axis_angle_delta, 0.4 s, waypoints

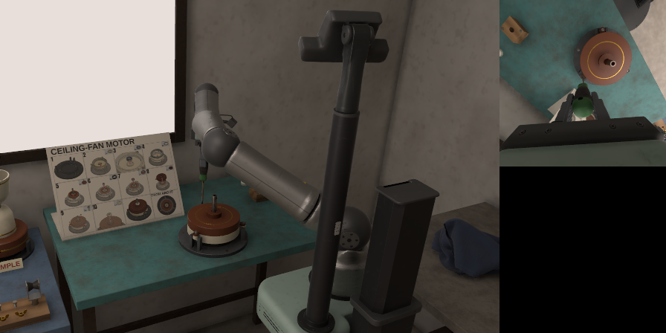R 610 149 1043, 1 0 -100, -84 54 -1, 32. Camera -844 798 1748, 79 -45 -41, -47 -88 6

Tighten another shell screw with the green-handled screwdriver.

position: 0.1 0.2 0.6; rotation: -0.01 0.02 1.00 22.1; gripper: 0.0
